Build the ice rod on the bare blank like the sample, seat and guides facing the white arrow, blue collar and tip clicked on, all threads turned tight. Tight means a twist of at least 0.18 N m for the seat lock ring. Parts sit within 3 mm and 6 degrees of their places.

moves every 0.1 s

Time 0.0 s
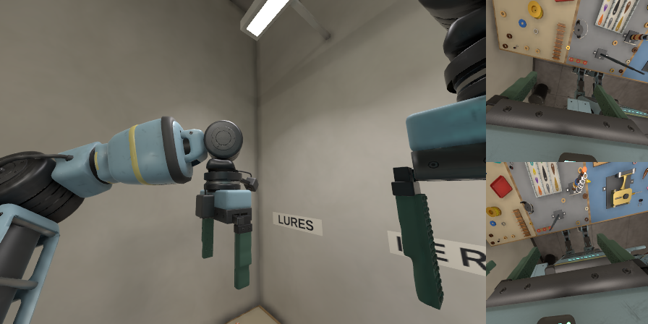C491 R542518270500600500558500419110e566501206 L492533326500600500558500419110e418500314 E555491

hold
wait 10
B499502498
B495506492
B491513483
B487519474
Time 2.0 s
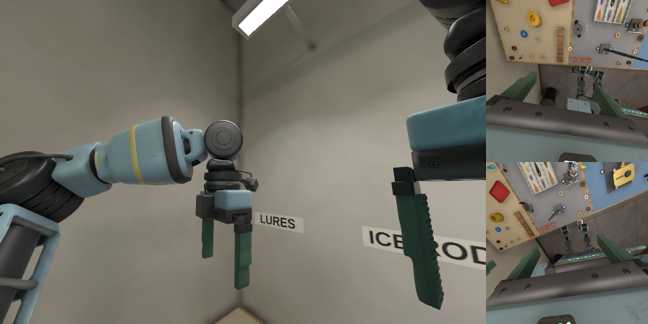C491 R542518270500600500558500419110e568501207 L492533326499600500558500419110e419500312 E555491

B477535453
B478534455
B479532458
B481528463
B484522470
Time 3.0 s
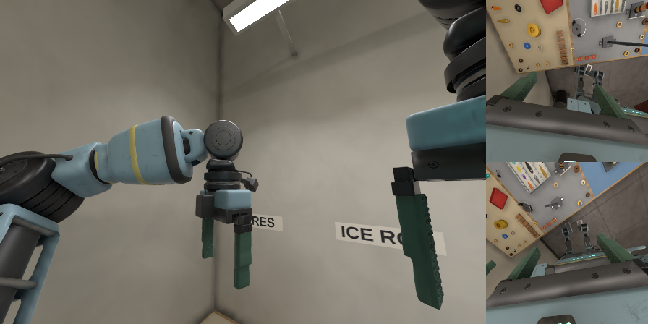C491 R542518270500600500558500419110e566501206 L492533326500600500558500419110e418500314 E555491

hold
hold
hold
hold
hold
R503507500499502510500 L503510507496507498460
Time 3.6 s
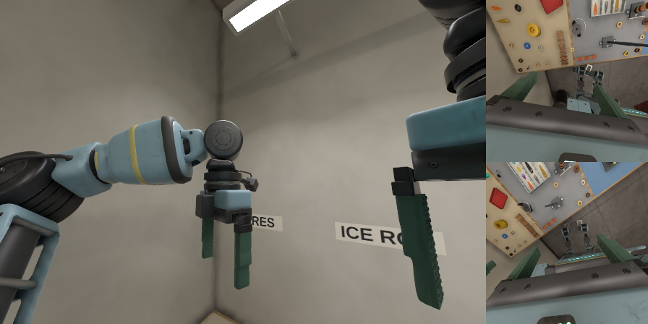C491 R542518270500600500558500419110e566501206 L492533326500600500558500419110e418500314 E555491

R506514501499505521500 L505522515491515495460
R511519503497509531500 L508533523486521491460
R510520503496511537500 L508538526484525487460
R508518502495513539500e544543489 L507540526485526482500
R506513501494514539500e540545485 L506539526487524478500
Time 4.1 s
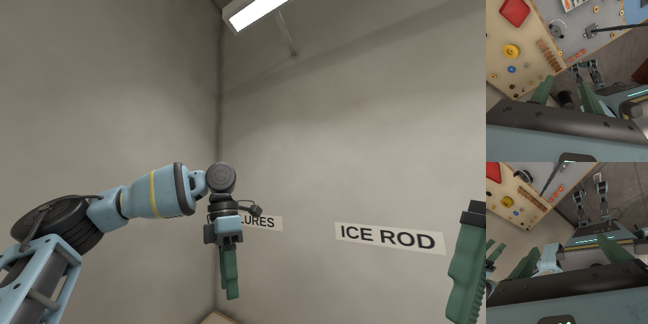C491 R545527270447585499537522410110e586518203 L495550337514595474521471406049e415521333 E555491

R506508501493515539500e536546484 L506539525490522476500
R506504501492515538500e531545482 L506540526493520474500
R506500502491515537500e526543480 L506541527496517473500
R507497502489515536500 L505541529499514473500
R507493503487515536500 L503541531504510476500
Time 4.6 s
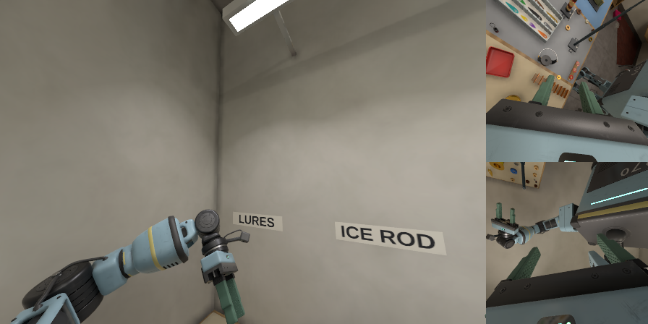C491 R549528271406532512494518402110e602541193 L498572351543577453471463412049e410557343 E555491

R508490503486515536500 L500541532507506480500
R509488503484515535500e512534472 L494540534510501485500
R510487503483514534500e509528470 L488538536511498491500
R510486504482513533500e506524473 L480535537512495497500
R510486504480513533500e504522474 L474532539512492501500
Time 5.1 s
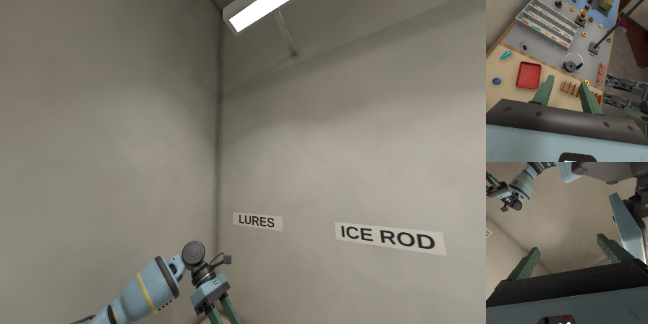C491 R554522273410477537469474409110e608559179 L493593370560572465463487408049e410586340 E555491

R509488504479512532500e503518474 L468527538511490506500
R508492504477511532500e502516474 L463522535510489509500
R507495504476510531500 L466515529509489509500
R505497503475509530500 L473508521507492508500
R505506502473508529500 L485504512504495505500
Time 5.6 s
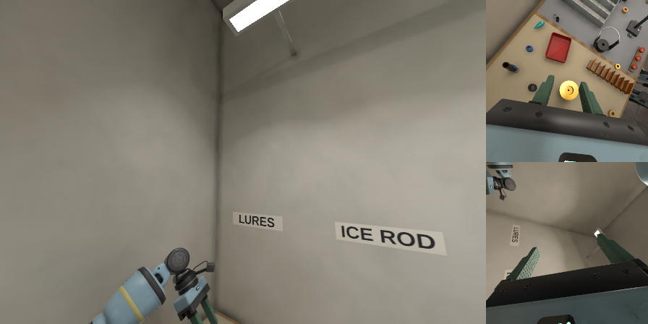C491 R558518275441456568484424437110e608567167 L476603386555583488480499402049e407591336 E555491

R505512501472508528500
R505518500472508526500 L500500500
R504524499470508526500
R505531496469509525500
R506535494469509524500
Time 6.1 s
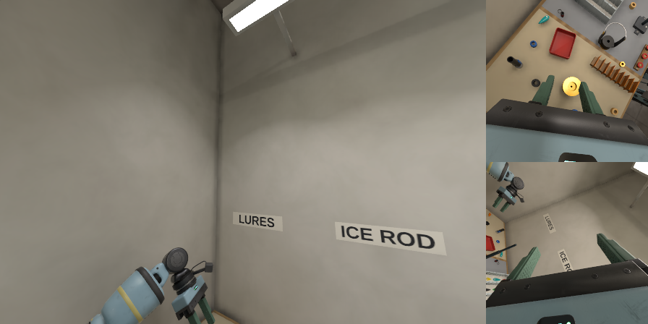C491 R560529274470479593523404486110e607572159 L475604387554584490482500402049e407591335 E555491

R508539491469509525500
R509541488469509525500
R509542484469509525500
R508541481469509525500
R508538479470509526500
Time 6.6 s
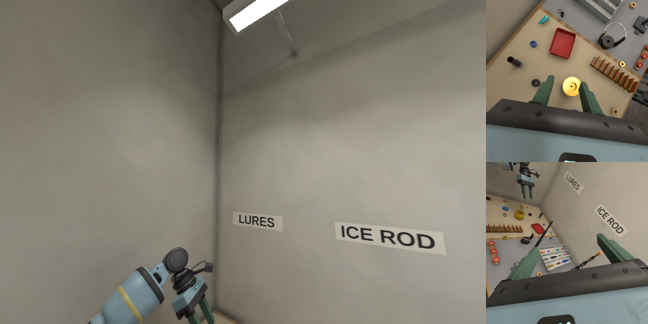C491 R564550267485525596565430529110e607567152 L475604387554584490482500402049e407591335 E555491

R507534476470509527500
R506528474472509528500
R504522474474508529500
R501514478479506525500
R500507484485504519500
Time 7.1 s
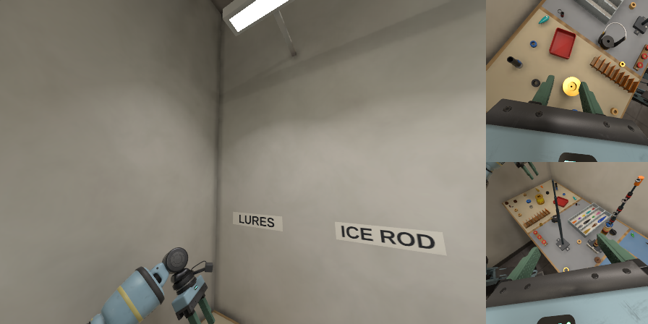C491 R567564255477558578591484538110e605564146 L475604387554584490482500402049e407591335 E555491

R500503491491503511500
hold
hold
hold
E499502
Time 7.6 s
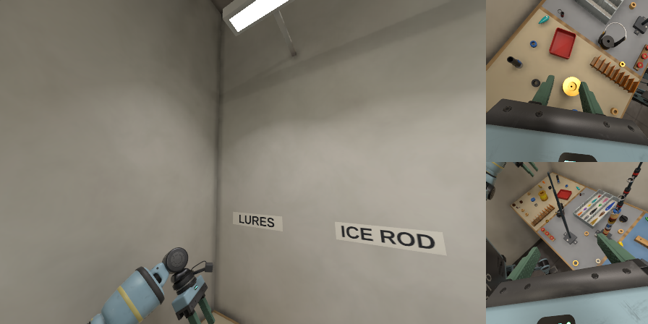C491 R567565252472563572593501536110e605563145 L475604387554584490482500402049e407591335 E555491

E491517
E476545
E458579
E442610
E432630
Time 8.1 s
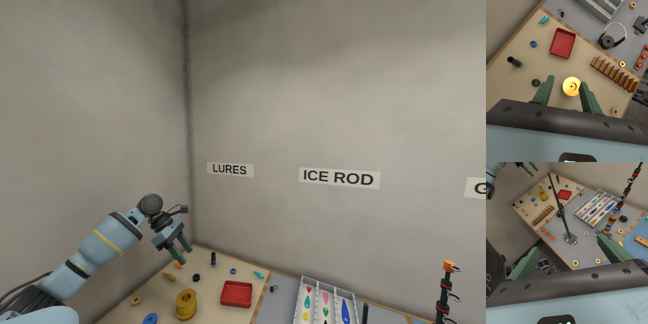C510 R561557262459563566585500552110e618556164 L447596379555584500500500400049e389583315 E544511

E428636
E432628
E444605
E463571
hold
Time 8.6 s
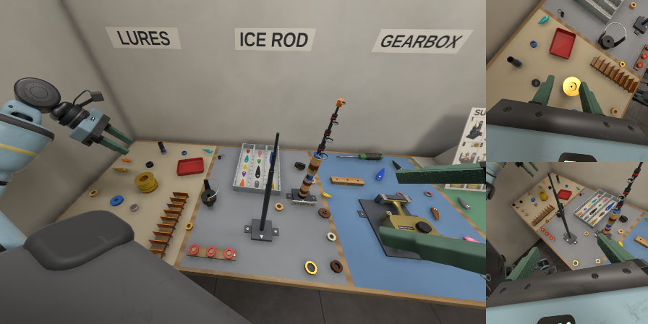C544 R548544282441563551566500575110e632543206 L403583359552584517530500405049e367571281 E527544

hold
hold
hold
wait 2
L500500501
L500503506
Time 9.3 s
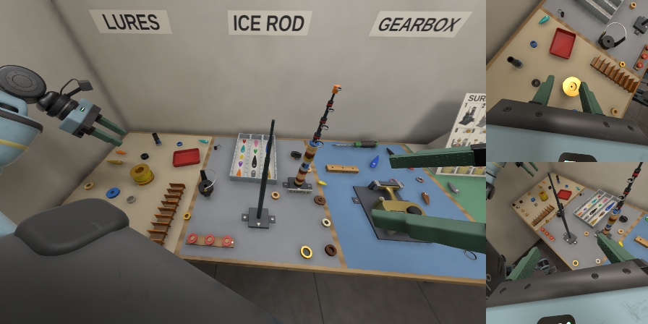C546 R547544283441563550564500576110e632542209 L401582358552584517531500405049e367570279 E526546

L499507513
L496514523
L491521531499499501500
L484527532500498501500e501477515
L479530529500498500500e504483515
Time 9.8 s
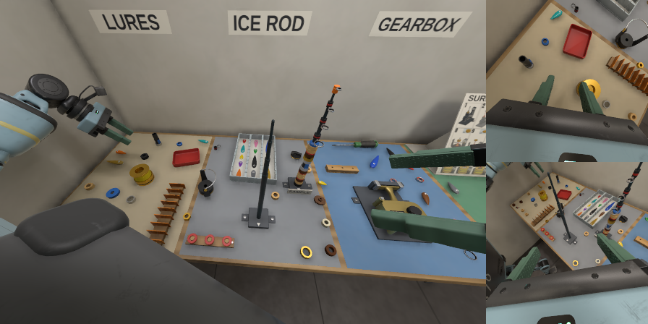C546 R547544283441563550564500576110e632542209 L398591370551584517532500405049e367562286 E526546

L478534523501499499500e508496517
L479537519
L486535514501501500500
L494529510
L499520505500501500500
